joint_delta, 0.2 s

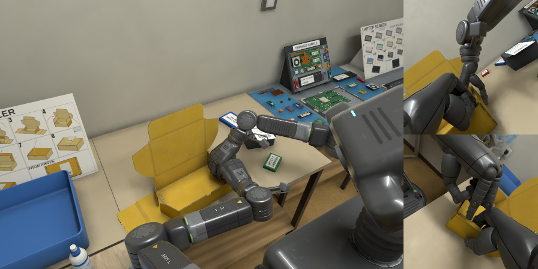R joints 73 31 -74 76 104 -70 -63, 509 -86 809, 0 0 -100, -16 99 0, 5, tips 14 37 124, 21 57 125, 4 58 124, -12 57 121, -28 57 109. L joints 61 11 -90 112 -16 -93 86, 463 -82 861, 57 -10 -82, -81 11 -58, 0, tips 21 -44 80, 17 -52 126, 6 -43 75, -10 -40 66, -22 -38 59. Torso joints 242. Base. Camera -29 321 1566, 66 -38 -65, -48 -88 2

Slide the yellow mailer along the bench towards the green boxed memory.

R501499500500503497500496t505512496i499488495m500499500r500499500l500500500 L494501495479513511500500t500500500i502511496m500500501r500501501l500500500 T499 B500500500
